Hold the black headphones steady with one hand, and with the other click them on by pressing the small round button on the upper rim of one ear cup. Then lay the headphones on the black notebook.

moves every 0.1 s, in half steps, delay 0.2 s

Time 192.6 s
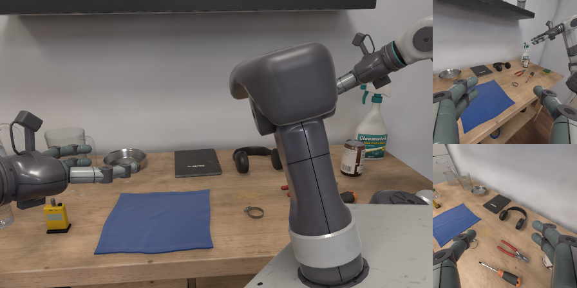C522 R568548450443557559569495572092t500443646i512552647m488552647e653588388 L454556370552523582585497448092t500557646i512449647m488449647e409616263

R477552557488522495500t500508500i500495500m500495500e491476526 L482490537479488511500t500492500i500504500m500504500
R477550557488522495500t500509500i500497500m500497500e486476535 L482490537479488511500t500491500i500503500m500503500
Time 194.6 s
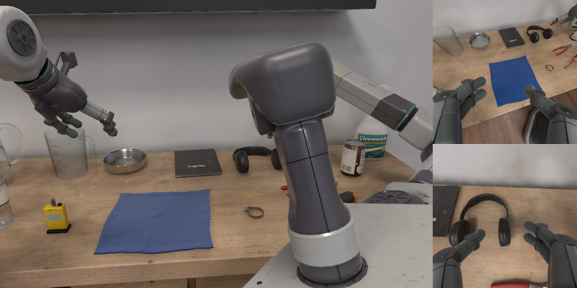C522 R552590497489582556598500519065t500458646i512540647m488540647e634577419 L439552399517574565597500474065t500542645i512460647m488460647e410571294

R500494496
R500492494 L500496494
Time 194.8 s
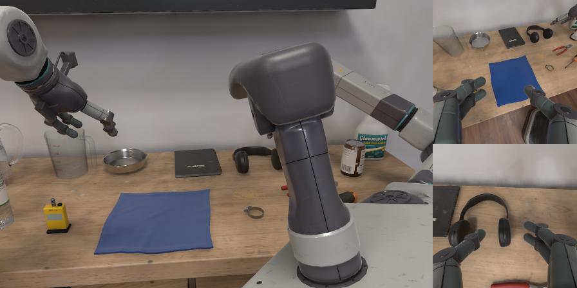C522 R552591497489582556598500519065t500458646i512540647m488540647e634577419 L439552399517574565597500474065t500542645i512460647m488460647e411571294

R500492494 L500494494
hold
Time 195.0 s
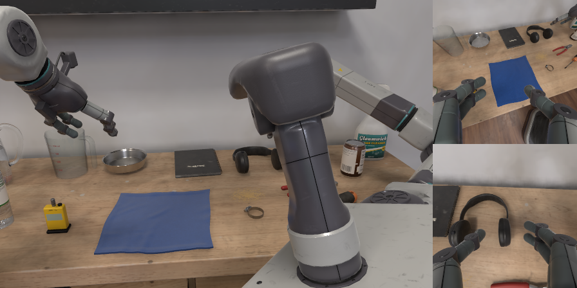C522 R552590497489582556598500519065t500458646i512540647m488540647e634577419 L439552399517574565597500474065t500542645i512460647m488460647e411571294

hold
hold
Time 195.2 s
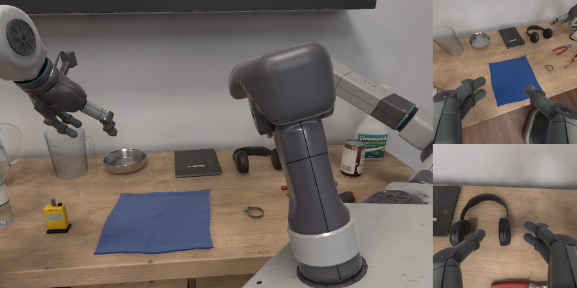C522 R552590497489582556598500519065t500458646i512540647m488540647e634577419 L439552399517574565597500474065t500542645i512460647m488460647e410571294

R500512504t500505500i500495500m500495500 Lt500495500i500505500m500505500
R497528512
R497544516t500505500i500495500m500495500 Lt500495500i500505500m500505500
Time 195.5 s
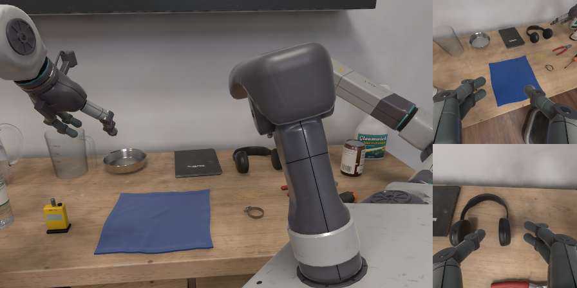C522 R552590497489582556598500519065t500458646i512540647m488540647e634577419 L439552399517574565597500474065t500542645i512460647m488460647e411571294

R495554518t500505500i500495500m500495500 Lt500495500i500505500m500505500
R495552514t500505500i500495500m500495500e496508506 Lt500495500i500505500m500505500
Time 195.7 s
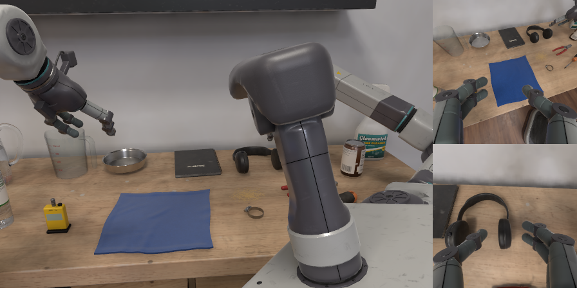C522 R551593498489582556598500519058t500462646i512537647m488537647e634576419 L439552399517574565597500474058t500538645i512463647m488463647e411571294

R498548508t500508499i500494499m500494499 Lt500495500i500505500m500505500
R500542502t500502500i500498500m500498500 Lt500495500i500506500m500506500
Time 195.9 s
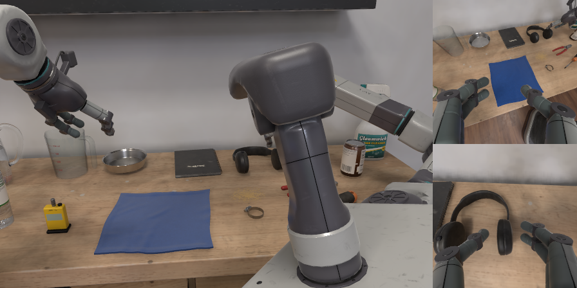C522 R551601501489582556598500519052t500465646i512534647m488534647e634576419 L439552399517574565597500474052t500535645i512466647m488466647e411571294

R502538498 Lt500495500i500506500m500506500
R500528496 Lt500495500i500506500m500506500
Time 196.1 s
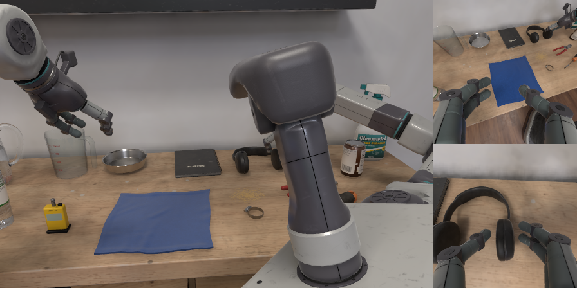C522 R550607502489582556598500519044t500469645i512530646m488530646e635577419 L439552399517574565597500474046t500532645i512469647m488469647e411571294

R500524496 Lt500495500i500506500m500506500
R500512498 Lt500495500i500506500m500506500
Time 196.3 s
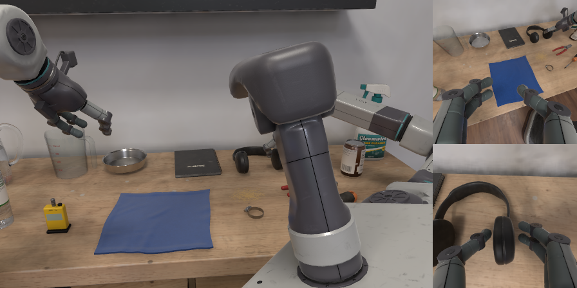C522 R551611502489582556598500519045t500468646i512531647m488531647e635576418 L439552399517574565597500474039t500529646i512473647m488473647e411571294

Lt500495500i500506500m500506500
R500496496 Lt500495500i500506500m500506500
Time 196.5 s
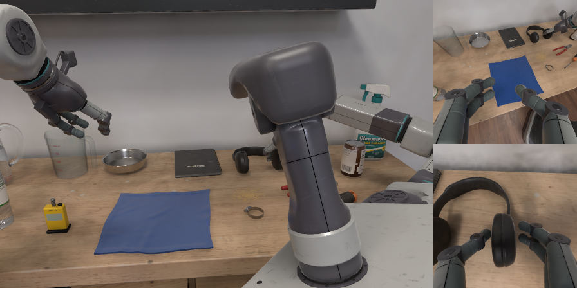C522 R551614502489582556598500519046t500468646i512531647m488531647e636576418 L439552399517574565597500474033t500526645i512476647m488476647e411571294

Rt500503500i500497500m500497500 Lt500495500i500506500m500506500
Rt500509500i500491500m500491500 Lt500495500i500506500m500506500
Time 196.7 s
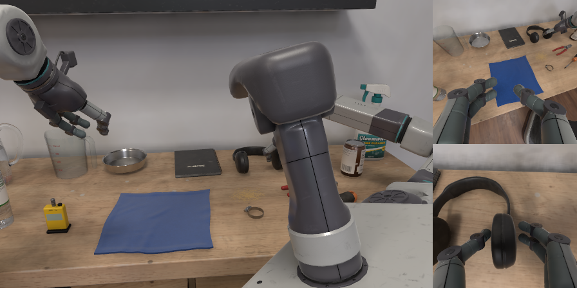C522 R551614502489582557598500519046t500468646i512531647m488531647e636576418 L439552399517574565597500474028t500523645i512479647m488479647e411571294

Rt500513500i500488500m500488500 Lt500495500i500506500m500506500
Rt500503499i500497499m500497499 Lt500495500i500506500m500506500
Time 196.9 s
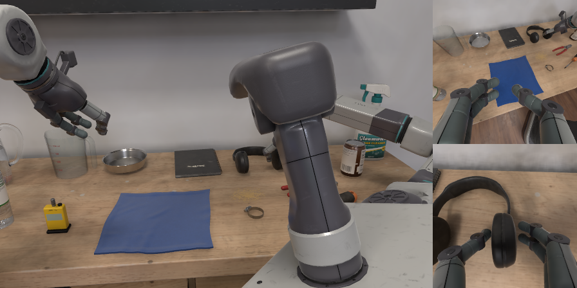C522 R551614502489582556598500519043t500470646i512529647m488529647e636576418 L439552399517574565597500474020t500520645i512483647m488483647e411571294

Rt500511496i500492497m500492497 Lt500495500i500506499m500506499
Rt500522490i500484494m500483494 Lt500495500i500506499m500506499
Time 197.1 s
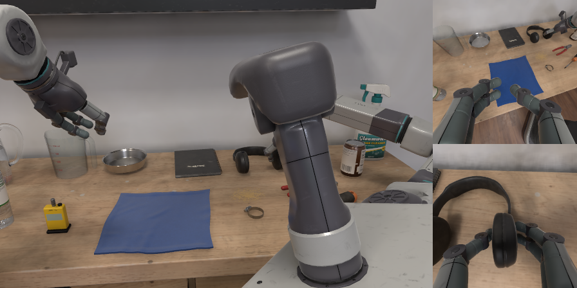C522 R551614502489582556598500519031t500475646i512524647m488524647e636576418 L439552399517574565597500474015t500517645i512486647m488486647e411571294

Rt500529486i500478492m500477491 Lt500495500i500506500m500506500
Lt500495500i500505500m500505500
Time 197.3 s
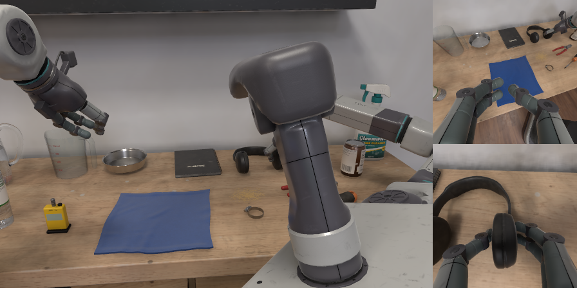C522 R551614502489582556598500519029t500477645i512522646m488523646e636576418 L439552399517574565597500474007t500514645i512490647m488490647e411571294

Rt500528487i500478492m500477492 Lt500495500
Lt500499500i500501500m500501500
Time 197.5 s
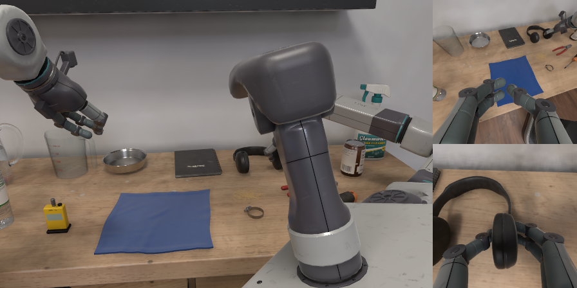C522 R551614502489582556598500519027t500478644i512522646m488522646e636576418 L439552399517574565597500474000t500510645i512494647m488494647e411571294

Lt500493496i500506497m500506497
Lt500483491i500514493m500514493
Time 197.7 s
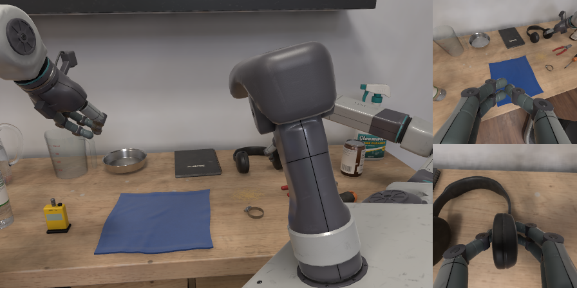C522 R551614502489582556598500519027t500478644i512521646m488522646e636576418 L439552399517574565597500474000t500508646i512495647m488495647e411571294

Lt500475484i500521488m500521488
Lt500481489i500515492m500515492
Lt500489494i500510495m500510495
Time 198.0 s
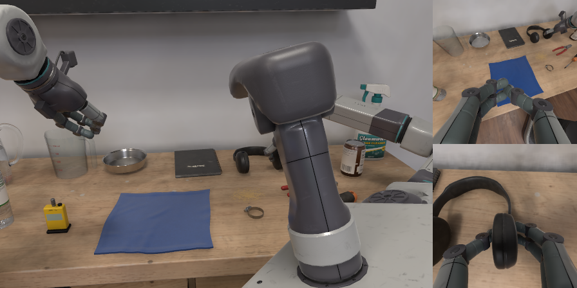C522 R551614502489582556598500519027t500478644i512521646m488522646e636576418 L439552399517574565597500474000t500505644i512498645m488498645e411571294

R500492498 Lt500496497i500504498m500504498
R500474498 Lt500502501i500499501m500499501
R500454496 Lt500502501i500498501m500498501
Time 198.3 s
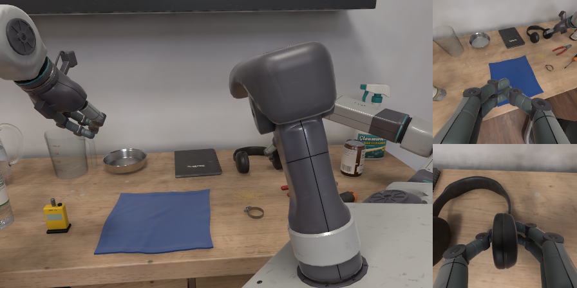C522 R551614502489582556598500519027t500478644i512521646m488522646e636576418 L439552399517574565597500474000t500503643i512499645m488499645e411571294

R494430492
R485418483500498502500 Lt500501500
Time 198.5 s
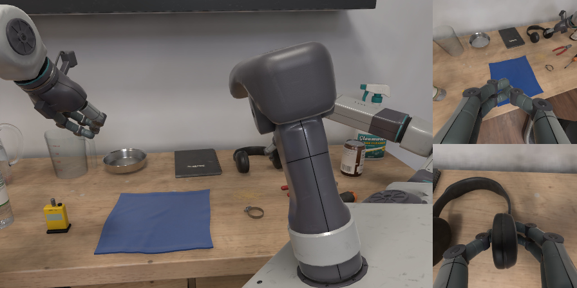C522 R551612502489582556598500519027t500478644i512521646m488522646e635576418 L439552399517574565597500474000t500505644i512499645m488499645e410571294

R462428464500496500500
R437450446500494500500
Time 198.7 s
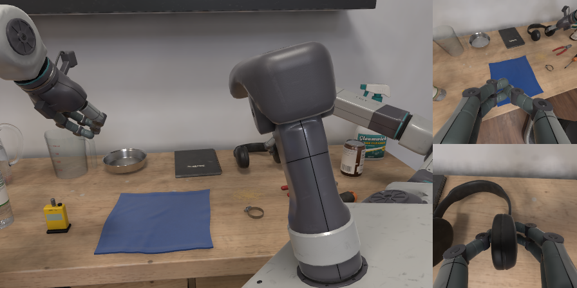C522 R550605502489582556598500519027t500478644i512521646m488522646e635577419 L439552399517574565597500474000t500506644i512497646m488497646e410571294

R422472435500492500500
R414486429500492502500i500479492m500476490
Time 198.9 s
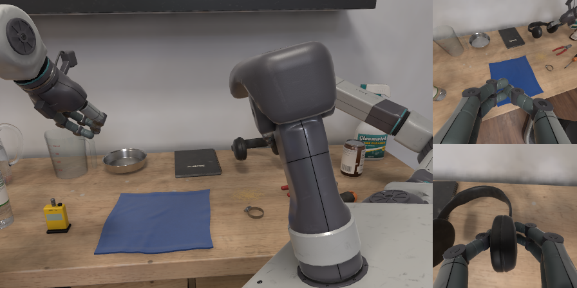C522 R546597498488582556598500521026t500478644i512521646m488523646e632577422 L439552399517574565597500474000t500506644i512497646m488497646e410571294

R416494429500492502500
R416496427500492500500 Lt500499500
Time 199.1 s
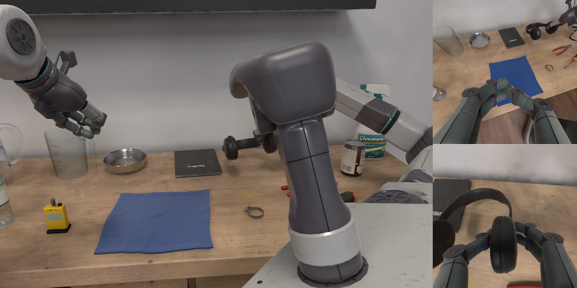C522 R538595492487582556597500524026t500478644i512521646m488523646e627579426 L439552399517574565597500474000t500506644i512497646m488497646e411571294

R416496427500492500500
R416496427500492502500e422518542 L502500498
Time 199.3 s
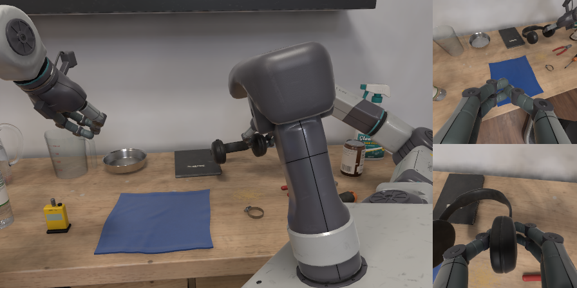C522 R528594484485582555596500527026t500478644i512521646m488522646e622581430 L439552399517574565597500474000t500506644i512497646m488497646e411571294

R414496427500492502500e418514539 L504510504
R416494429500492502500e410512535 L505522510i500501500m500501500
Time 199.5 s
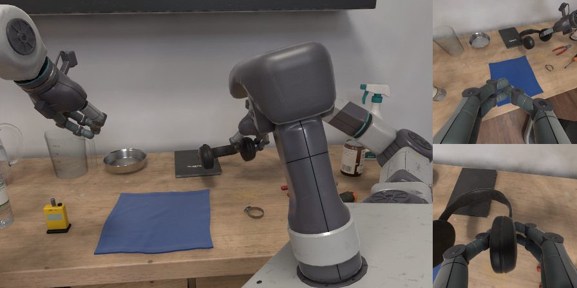C522 R521595479484582555596499529026t500478644i512521646m488522646e614584435 L439552399517574565597500474000t500506644i512497646m488497646e411571294

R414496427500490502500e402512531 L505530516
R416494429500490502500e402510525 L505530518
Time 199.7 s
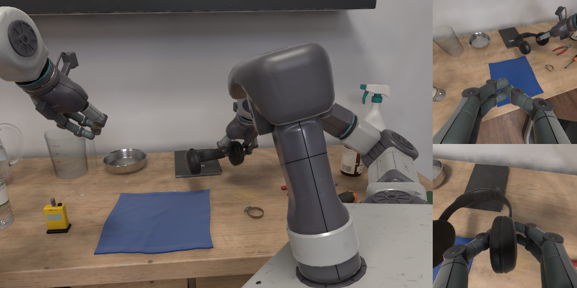C522 R512595471482582554595500532026t500478644i512521646m488522646e606585440 L439552399517574565597500474000t500506644i512497646m488497646e411571294

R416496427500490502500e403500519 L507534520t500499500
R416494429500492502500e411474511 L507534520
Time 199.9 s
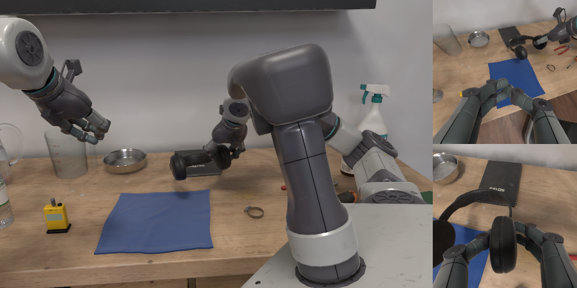C522 R500594462480582553594500535026t500478644i512521646m488522646e596586443 L440556402517574565597500474000t500506644i512497646m488497646e411573295

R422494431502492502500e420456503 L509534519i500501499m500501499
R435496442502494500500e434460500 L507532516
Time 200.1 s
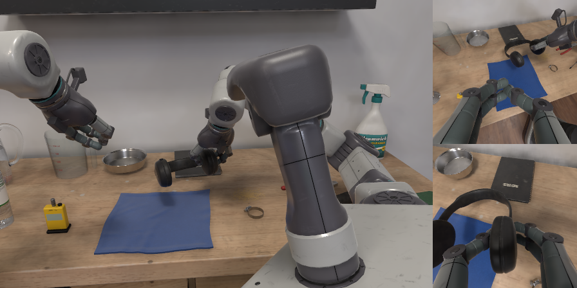C522 R490595454478582552592500539026t500478644i512521646m488522646e585587445 L440561404517575565597500474000t500506644i512498646m488498646e411575296

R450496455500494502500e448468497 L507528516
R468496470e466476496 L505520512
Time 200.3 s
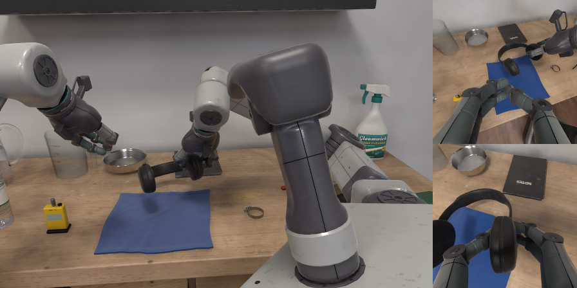C522 R481594447476582552591500541026t500478644i512521646m488522646e577582446 L441565407517574565597500474000t500506644i512498646m488498646e411577297

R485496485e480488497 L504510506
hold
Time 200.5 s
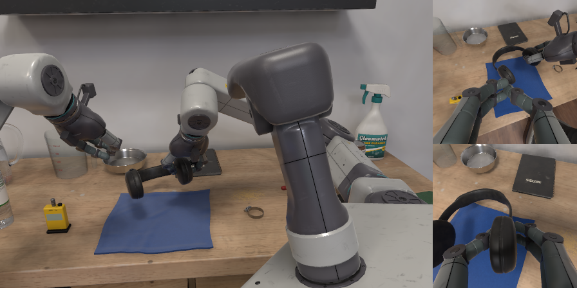C522 R475594442476582552590500543026t500478644i512521646m488522646e571578446 L441568409517574565597500474000t500506644i512498646m488498646e411579298

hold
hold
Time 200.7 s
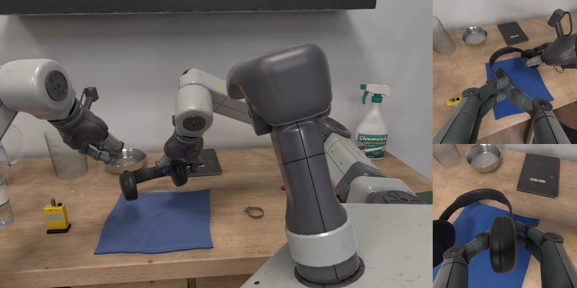C522 R473594440475582552590500543026t500478644i512521646m488522646e569576446 L442570410517574565597500474000t500506644i512497646m488497646e411579298

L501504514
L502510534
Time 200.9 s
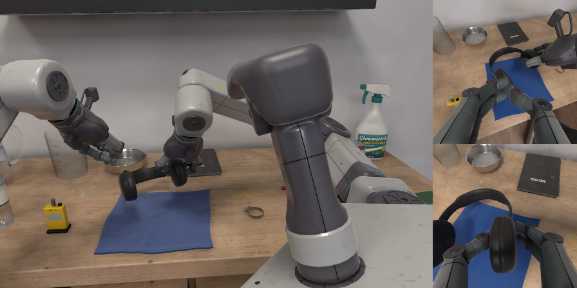C522 R473594440475582552590500543026t500478644i512521646m488522646e569576446 L442570410517574565597500474000t500506644i512497646m488497646e411579298

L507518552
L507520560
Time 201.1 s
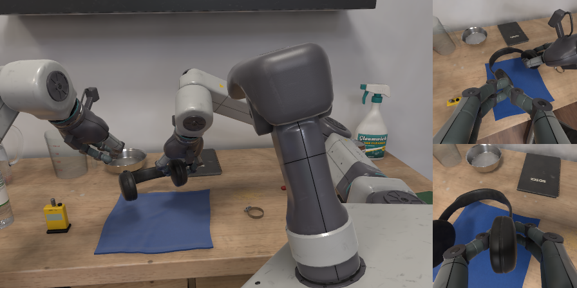C522 R473594440475582552590500543026t500478644i512521646m488522646e569576446 L442570412517574565597500474000t500506644i512497646m488497646e412580299

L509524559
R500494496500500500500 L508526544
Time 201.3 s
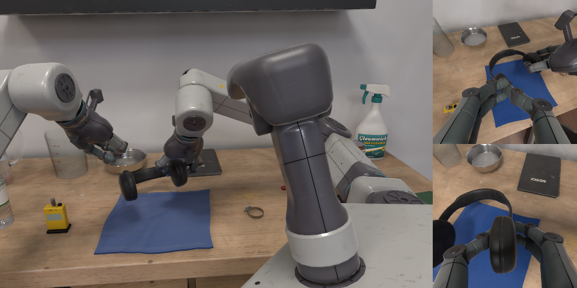C522 R473595440475582552590500544026t500478644i512521646m488522646e569576446 L442572416517574565597500474000t500506644i512497646m488497646e414579303

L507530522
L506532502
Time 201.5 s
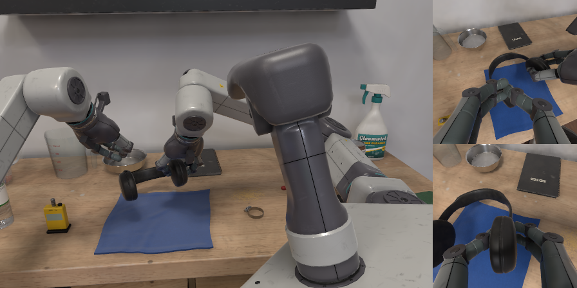C522 R473595441475582552590500544026t500478644i512521646m488522646e569576446 L443575423517575564597500474000t500506644i512497646m488497646e416580308

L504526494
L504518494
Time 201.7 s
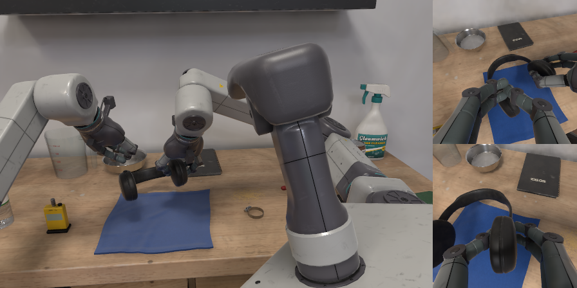C522 R473594441475582552590500544026t500478644i512521646m488522646e569576446 L444579428517575564597500474000t500506644i512497646m488497646e417581309

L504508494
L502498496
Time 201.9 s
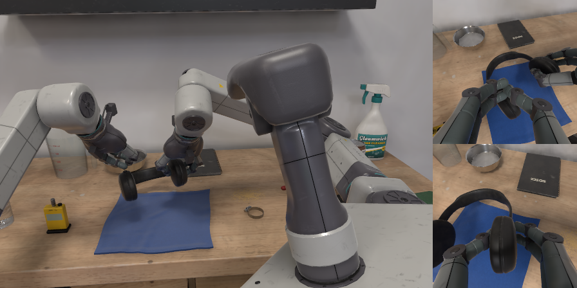C522 R473594440475582552590500544026t500478644i512521646m488522646e569576446 L444582428517574565597500474000t500506644i512497646m488497646e417583309

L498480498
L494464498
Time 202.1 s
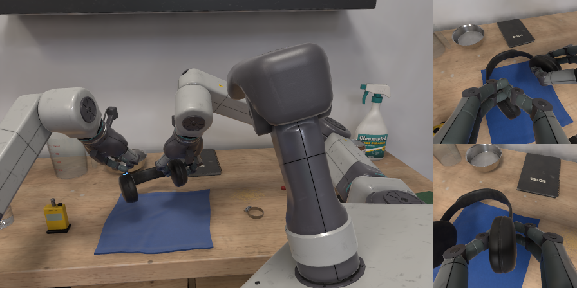C522 R473595440475582552590500544026t500478645i512520645m488522646e569576446 L445584427517574565597500474000t500506644i512497646m488497646e417584308

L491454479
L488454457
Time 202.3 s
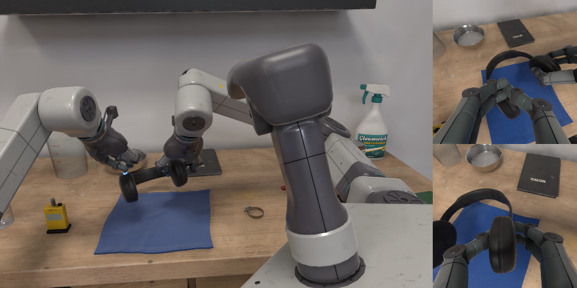C522 R473595440475582552590500544026t500478644i512520645m488522646e569576446 L445584427517574565597500474000t500506644i512497646m488497646e417583309

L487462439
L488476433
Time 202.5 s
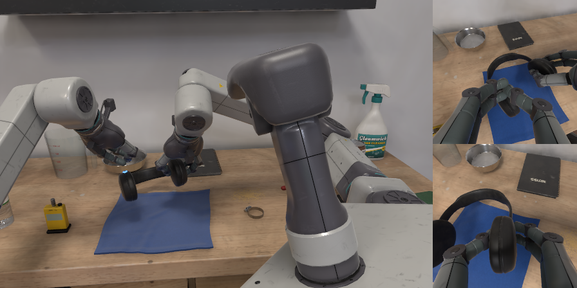C522 R473594441475582552590500544026t500478644i512520645m488522646e569576446 L444578426517574565597500474000t500506644i512497646m488497646e417581308

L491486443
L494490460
